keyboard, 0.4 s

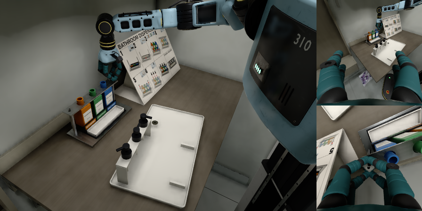R -176 492 795, 1 100 0, -75 1 -66, 0, tips 19 -6 130, 19 2 129, -19 4 130, -19 -3 130. L 44 268 52, -43 37 82, 90 8 44, 112, tips 19 66 131, 19 -66 131, -19 -66 131, -19 66 131. Base. Camera 1506, 3 63 78, 100 -5 0

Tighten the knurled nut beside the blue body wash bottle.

R> e47
